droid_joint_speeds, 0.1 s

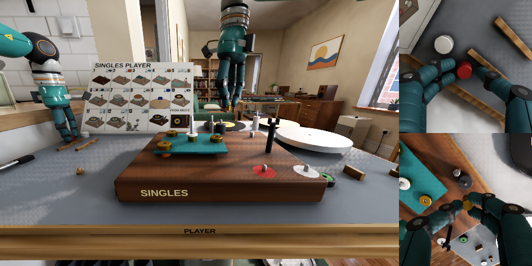R joints 109 46 -64 88 -87 99 -77, 535 -73 147, 0 1 -100, 80 -60 -1, 5, tips 0 -12 145, 12 11 146, -12 10 146. L joints 91 74 -69 72 -86 83 -125, 586 410 36, 0 -1 -100, -80 -60 0, 29, tips 0 24 146, 12 -22 147, -12 -22 147. Torso joints 406. Base. Head 0 19. Camera 192 0 177, 95 0 -32, 0 -100 0

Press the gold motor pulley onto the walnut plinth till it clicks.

[0.02, -0.16, -0.09, -0.14, -0.09, 0.00, 0.01, 1.00, 0.000, 0.000, 0.000, 0.000, 0.000, 0.000, 0.000, 0.000, 0.000, 0.00, 0.00, 0.00, -0.01, 0.00, 0.00, -0.01, 0.77, 0.000, 0.000, 0.000, 0.000, 0.000, 0.000, 0.000, 0.000, 0.000, 0.000, 0.000, 0.000, 0.00, 0.00, 0.00]
